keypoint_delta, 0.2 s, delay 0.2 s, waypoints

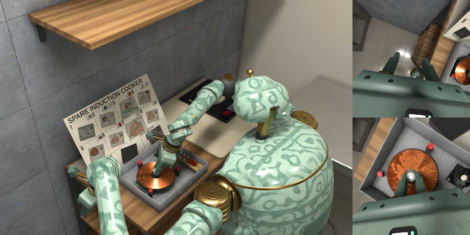R -60 1017 991, -40 91 -4, -7 1 100, 19. L -248 921 741, -31 93 21, 55 -1 84, 59. Base. Camera 1079, 1 61 79, 100 -1 0

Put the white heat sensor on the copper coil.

R500510498497499521500498484 L500500499 B500500500
